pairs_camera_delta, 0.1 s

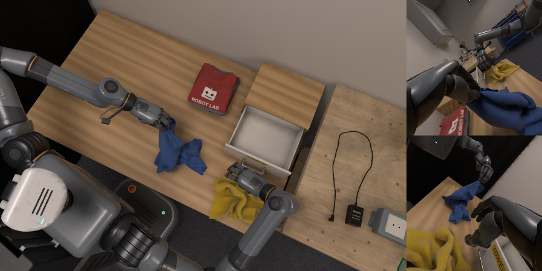R 120 165 1065, -33 1 94, -69 -69 -23, 45, tips 17 16 123, 26 77 125, 6 77 125, -15 78 121. L -148 -27 1019, 38 42 83, -86 -18 48, 0, tips 16 -38 124, 24 -50 125, 6 -51 125, -13 -47 121. Base. Camera 1196, 0 -30 -95

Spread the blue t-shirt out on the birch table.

R: position x=+0 y=+0 z=+0 grip=+1 thumb thumb_x=+0 thumb_y=+0 thumb_z=+0 index index_x=+0 index_y=+0 index_z=+0 middle middle_x=+0 middle_y=-1 middle_z=+0 ring ring_x=+0 ring_y=+0 ring_z=+0 | L: position x=+8 y=-34 z=-18 rotation rx=-2.0 ry=+5.0 rz=-5.8 grip=+1 thumb thumb_x=+5 thumb_y=-31 thumb_z=-14 index index_x=-1 index_y=+17 index_z=-8 middle middle_x=+0 middle_y=+9 middle_z=-5 ring ring_x=+0 ring_y=+0 ring_z=+0 | base forward=+0 left=+0 turn_left=+0.0
